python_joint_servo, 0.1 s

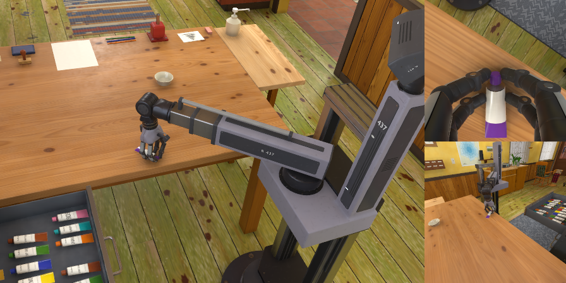R joints 42 68 63 2 -99 -75, 484 -377 768, -8 13 -99, 83 55 0, 9, tips 19 -12 147, 18 13 146, -18 20 146, -18 -19 146. Torso joints 681. Camera 852 834 2030, -33 -66 -68, -92 37 10
arm.servo_j([0.732, 0.068, 0.063, 0.039, -1.720, -1.313])
arm.gripper.move(0.009)
arm.move_thumb(0.019, -0.012, 0.147)
arm.move_index(0.018, 0.013, 0.146)
arm.move_middle(-0.018, 0.020, 0.146)
arm.move_ring(-0.018, -0.019, 0.146)
torso.move(0.681)

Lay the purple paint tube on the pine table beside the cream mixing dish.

arm.servo_j([0.732, 0.069, 0.063, 0.039, -1.723, -1.312])
arm.gripper.move(0.000)
arm.move_thumb(0.019, 0.001, 0.140)
arm.move_index(0.018, -0.006, 0.137)
arm.move_middle(-0.018, 0.000, 0.138)
arm.move_ring(-0.018, 0.000, 0.139)
